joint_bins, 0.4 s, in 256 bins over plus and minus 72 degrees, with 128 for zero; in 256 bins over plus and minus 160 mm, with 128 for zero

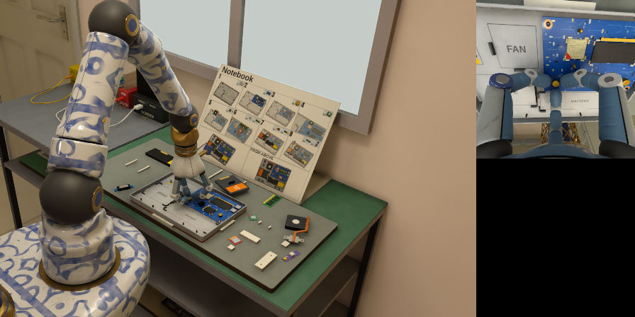R joints -27 32 -18 120 13 28 118, 458 65 35, 5 -6 -100, -46 -89 3, 17, tips 0 -16 133, 14 8 132, -14 8 133. Torso joints 520. Base. Camera -360 -677 812, 70 50 -50, 61 -79 7

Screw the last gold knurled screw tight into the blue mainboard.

145 126 148 128 106 127 65 30 128 128 128 128 128 128 128 128 128 128 128 128 128
